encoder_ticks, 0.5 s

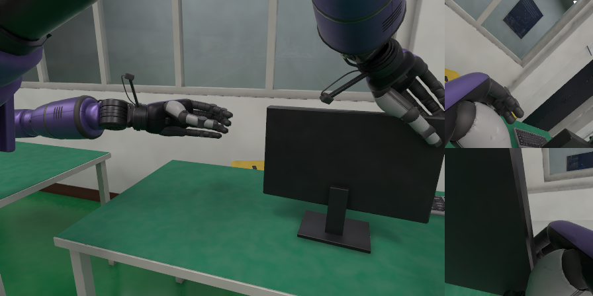R joints -4 120 -13 86 -114 36 -165, 705 -1104 1083, -4 -70 -71, 100 -6 0, 37, tips 28 51 217, 37 115 219, 7 114 220, -22 114 213, -48 114 191. L joints 76 -10 -80 76 6 -30 146, 745 -524 1075, -6 -99 -16, -100 6 0, 90, tips 26 -24 217, 37 -140 219, 7 -141 219, -22 -141 213, -48 -144 192. Torso joints 376. Camera -140 -836 1264, 91 31 -29, 32 -95 0
1998,3413,1902,3025,754,2453,169,37,28,51,217,37,115,219,7,114,220,-22,114,213,-48,114,191,2913,1938,1134,2909,2121,1710,3707,90,26,-24,217,37,-140,219,7,-141,219,-22,-141,213,-48,-144,192,376

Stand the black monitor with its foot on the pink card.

2022,3442,1905,3031,805,2473,136,90,26,24,217,37,140,219,7,141,219,-22,141,213,-48,144,191,2913,1938,1134,2910,2122,1710,3707,91,27,-24,217,37,-140,219,7,-141,219,-22,-141,213,-48,-144,191,377
